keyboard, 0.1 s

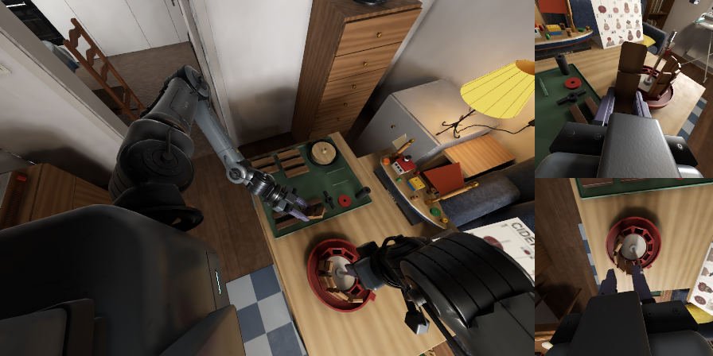R 228 505 -1, 0 100 0, 91 0 42, 30. L 143 635 171, 84 37 -40, -43 0 -90, 33. Base. Camera 824, 0 90 44, 100 0 0

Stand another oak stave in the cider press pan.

R> a5 r1 w9 e7 L> d6 r7 s16 k3 e3 l4 x33
